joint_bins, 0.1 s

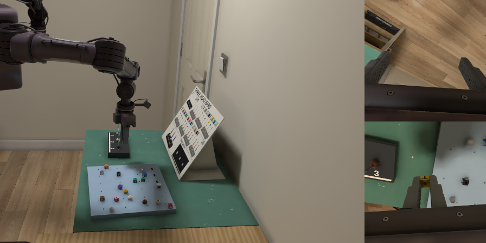R joints 92 49 -112 100 -69 -3 -29, 465 -243 120, 0 0 -100, -19 -98 0, 13. L joints 3 121 0 127 -72 26 131, 351 374 320, 0 0 -100, 0 100 0, 110. Torso joints 809. Base. Camera -267 -1477 764, 59 72 -36, 79 -61 8

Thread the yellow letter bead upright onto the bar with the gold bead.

131 113 129 120 126 134 142 1 128 128 128 128 128 128 128 255 128 128 128 128
